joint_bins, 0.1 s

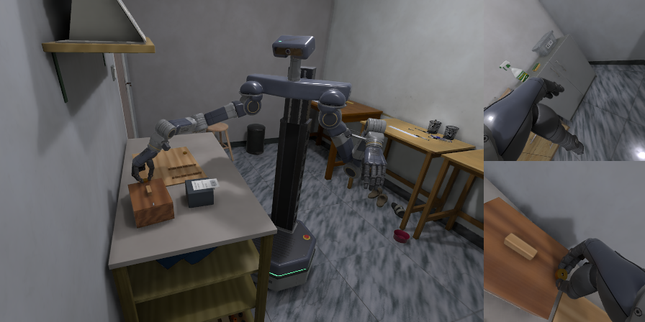R joints 46 73 -66 58 39 -71 42, 659 -433 99, 0 0 -100, 83 -56 0, 15, tips 13 31 124, 21 61 126, 4 61 125, -10 41 62, -22 40 56. L joints 99 37 -42 129 56 -99 -5, 341 419 172, 20 4 -98, -96 -17 -20, 96, tips 15 12 123, 21 -106 124, 4 -106 125, -13 -107 122, -28 -104 102. Torso joints 520. Base. Camera 1359 372 680, -81 -39 -44, -45 89 3

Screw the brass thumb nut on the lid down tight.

128 128 128 128 128 128 128 46 129 125 128 129 130 128 126 130 128 128 128 128 128 128 128 128 128 128 128 128 128 128 255 128 128 128 128 128 128 128 128 128 128 128 128 128 128 128 128 128 128 128
